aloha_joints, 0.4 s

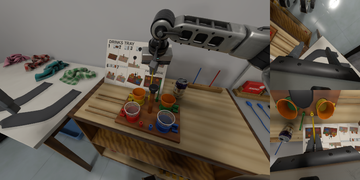R joints 101 43 -88 104 -100 93 -104, 499 -190 206, 33 -9 -94, 28 96 0, 5. L joints 118 71 -95 119 -71 105 -131, 345 300 243, 0 0 -100, 0 100 0, 75. Torso joints 345. Base. Head -13 41. Camera 122 -18 445, 73 -16 -66, -22 -98 0
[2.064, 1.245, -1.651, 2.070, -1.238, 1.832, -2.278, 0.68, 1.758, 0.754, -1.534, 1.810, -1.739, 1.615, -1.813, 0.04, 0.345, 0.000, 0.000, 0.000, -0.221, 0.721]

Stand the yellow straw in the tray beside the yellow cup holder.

[2.064, 1.245, -1.651, 2.070, -1.238, 1.832, -2.278, 0.68, 1.750, 0.760, -1.537, 1.829, -1.745, 1.611, -1.802, 0.00, 0.345, 0.000, 0.000, 0.000, -0.221, 0.720]
